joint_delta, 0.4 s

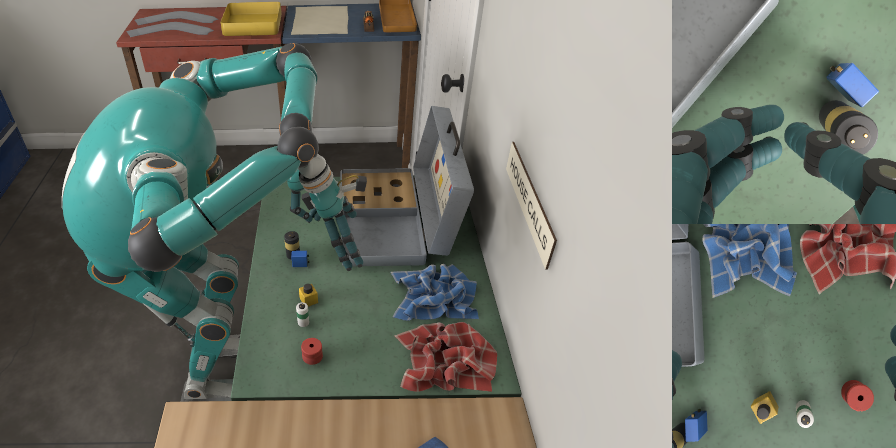R joints 112 108 -56 106 -80 89 -59, 508 -420 245, 40 -1 -92, -4 -100 0, 126, tips 0 -75 146, 12 74 147, -12 74 147. L joints 138 19 -83 85 -78 76 -47, 421 -186 106, 10 -14 -98, -79 -62 1, 0, tips 0 9 144, 12 -8 146, -12 -8 146. Torso joints 355. Base. Camera 461 -1264 1014, 1 75 -66, 100 -4 -2

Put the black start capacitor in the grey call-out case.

R500499500500499501501500i500500500m500500500 L534448508525502499632557t500528501i500471501m500471501 B500500500
